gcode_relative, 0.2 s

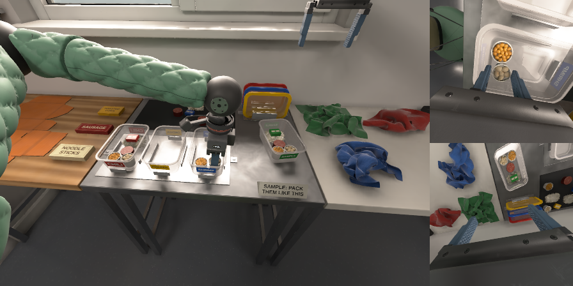R 710 -245 1138, 0 0 -100, 0 100 0, 110. L 510 36 862, -1 8 -100, 100 0 -2, 44. Head 5 42. Camera 145 5 1267, 73 6 -68, 8 -100 0

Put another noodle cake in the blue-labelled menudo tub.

T1 G91 G1 X-0.1 Y-0.4 Z0.0
T2 G91 G1 X-0.3 Y0.2 Z2.4 A-1.2 B6.6 C0.3 S43.5
